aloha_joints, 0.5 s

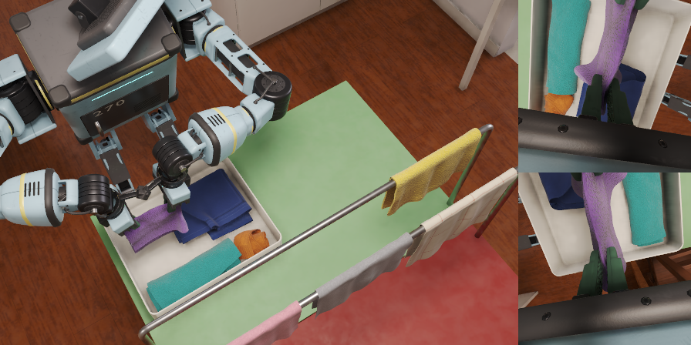R joints 135 42 -106 113 110 -72 -23, 442 -140 1041, -1 21 -98, 100 -1 -1, 8. L joints 111 14 -78 97 92 -89 -6, 447 -40 1038, 0 -23 -97, -100 0 0, 9. Torso joints 443. Base. Camera 1154 -128 2372, -44 21 -87, 51 86 -4
[1.938, 0.241, -1.358, 1.701, 1.598, -1.551, -0.108, 0.08, 2.359, 0.739, -1.855, 1.978, 1.927, -1.255, -0.400, 0.07, 0.443, 0.000, 0.000, 0.000]

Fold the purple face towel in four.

[1.939, 0.243, -1.358, 1.705, 1.599, -1.553, -0.112, 0.04, 2.362, 0.737, -1.856, 1.979, 1.926, -1.256, -0.393, 0.05, 0.443, -0.001, -0.016, 0.000]
